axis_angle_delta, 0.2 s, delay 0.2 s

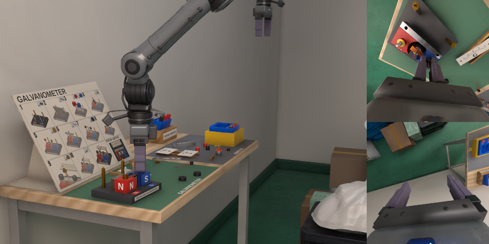R 392 -526 427, 0 0 -100, 0 100 0, 94. L 311 576 74, 0 0 -100, 52 -86 0, 14. Base. Camera -483 1720 452, 49 -85 -18, -87 -50 1

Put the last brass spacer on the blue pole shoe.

right position: 0.0 0.0 0.0
left position: 0.0 0.0 -0.5; rotation: 0.43 -0.81 0.39 0.2; gripper: 2.9
base: 0.0 0.0 0.0
